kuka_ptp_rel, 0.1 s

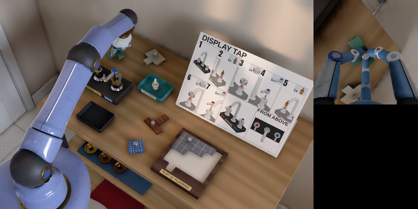R joints -7 62 6 51 21 55 -12, 716 202 52, 15 40 -90, 97 14 22, 9, tips 0 -13 144, 11 6 144, -11 7 144. Torso joints 489. Base. Camera -199 -572 1212, 51 32 -79, 53 -85 0

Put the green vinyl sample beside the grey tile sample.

PTP_REL {A1 0.09, A2 -1.00, A3 -0.20, A4 1.37, A5 0.19, A6 -0.71, A7 0.65}
GRIP(0.0)
